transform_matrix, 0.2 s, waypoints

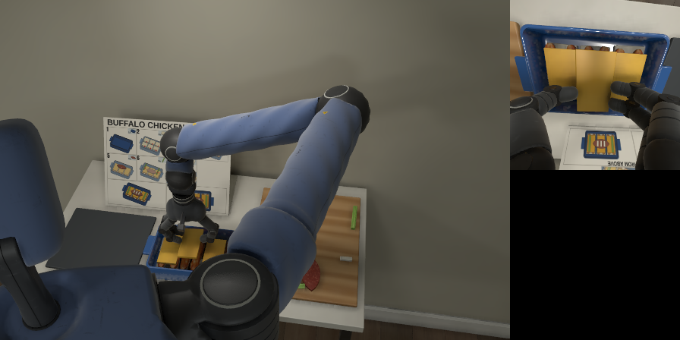R 671 -241 89, 0 0 -100, 41 91 0, 49, tips 0 -39 162, 15 33 160, -15 33 160. Camera -334 -163 1332, 69 -19 -70, -28 -96 -2
matrix: -0.913 0.408 -0.001 0.671 0.408 0.913 -0.003 -0.241 -0.001 -0.003 -1.000 0.089; gripper: 0.049; thumb: 0.000 -0.039 0.162; index: 0.015 0.033 0.160; middle: -0.015 0.033 0.160

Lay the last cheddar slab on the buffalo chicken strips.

matrix: -0.915 0.404 0.001 0.670 0.404 0.915 -0.001 -0.241 -0.001 -0.001 -1.000 0.085; gripper: 0.034; thumb: 0.000 -0.032 0.160; index: 0.015 0.028 0.159; middle: -0.015 0.028 0.159
